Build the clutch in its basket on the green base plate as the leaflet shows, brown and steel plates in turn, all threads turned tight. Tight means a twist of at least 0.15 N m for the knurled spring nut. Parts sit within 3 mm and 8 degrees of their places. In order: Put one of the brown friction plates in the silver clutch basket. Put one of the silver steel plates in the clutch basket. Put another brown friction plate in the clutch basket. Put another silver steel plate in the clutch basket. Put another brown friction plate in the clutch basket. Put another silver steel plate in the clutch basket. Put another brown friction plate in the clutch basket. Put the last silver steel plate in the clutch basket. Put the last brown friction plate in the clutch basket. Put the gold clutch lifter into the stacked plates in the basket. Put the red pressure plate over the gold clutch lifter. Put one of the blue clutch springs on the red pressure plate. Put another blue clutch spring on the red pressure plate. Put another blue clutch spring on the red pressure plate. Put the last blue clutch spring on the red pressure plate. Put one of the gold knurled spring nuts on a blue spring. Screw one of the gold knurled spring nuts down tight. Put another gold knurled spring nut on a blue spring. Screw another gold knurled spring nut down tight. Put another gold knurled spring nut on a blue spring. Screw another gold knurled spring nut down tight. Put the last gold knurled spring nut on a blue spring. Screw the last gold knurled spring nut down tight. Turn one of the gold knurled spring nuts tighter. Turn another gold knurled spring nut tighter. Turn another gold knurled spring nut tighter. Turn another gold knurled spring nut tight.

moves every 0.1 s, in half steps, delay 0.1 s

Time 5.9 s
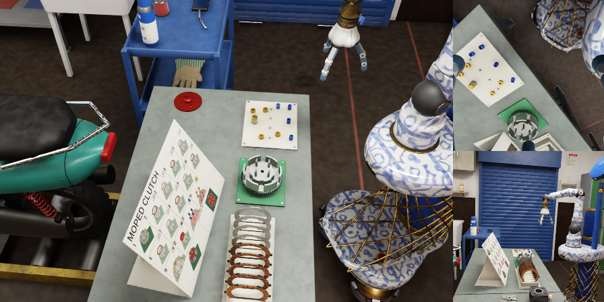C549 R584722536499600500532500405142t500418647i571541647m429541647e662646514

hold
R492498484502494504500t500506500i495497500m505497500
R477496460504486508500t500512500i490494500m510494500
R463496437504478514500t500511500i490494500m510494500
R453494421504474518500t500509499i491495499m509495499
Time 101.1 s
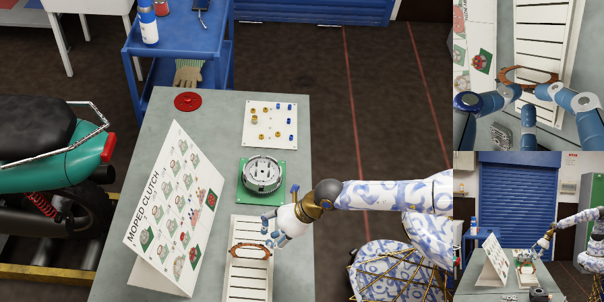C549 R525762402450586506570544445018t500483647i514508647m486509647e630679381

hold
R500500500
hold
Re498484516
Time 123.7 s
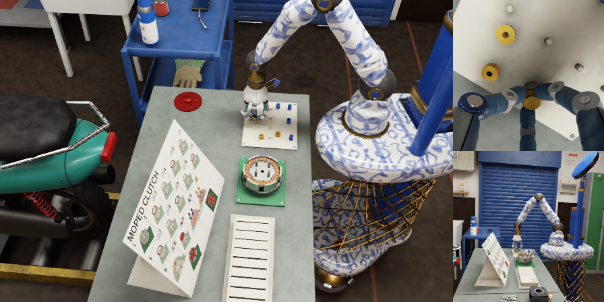C549 R521790546500600500503500400015t500489645i515508646m484508646e566661533

R504444496t500506497
R512434486500502500500
R524436468
R537446443500504498500
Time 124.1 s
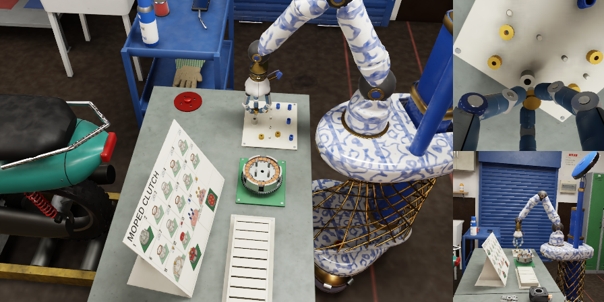C549 R523778544499600500502500400015t500489645i515508646m483508646e574656530

R537458421500504498500
R527468408500504498500
R515476402500504498500
R507482398500504500500
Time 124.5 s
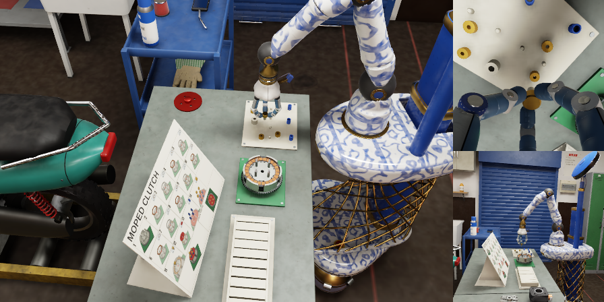C549 R529770527500600501500501400015t500489645i515508646m484508646e586650523

R499486396498504500500
R495488396498506498500
R489492398
R487494398498504500500
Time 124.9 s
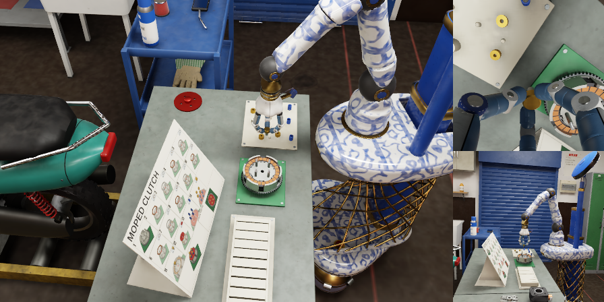C549 R529767505500600501496501400015t500489645i515508646m484508646e588649517

R485494398498504500500
R485494400498504500500
R485498414498504500500
R489504436498504502500
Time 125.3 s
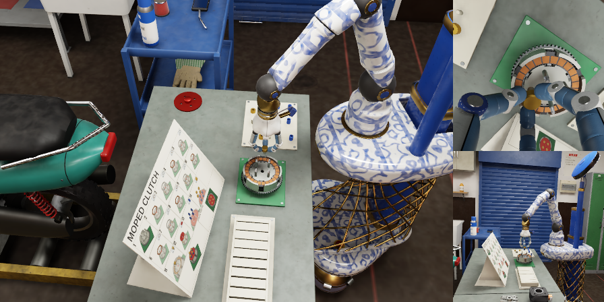C549 R526766484501600501493501400015t500489645i515508646m484508646e584651511

R493506462
R496504484
hold
hold
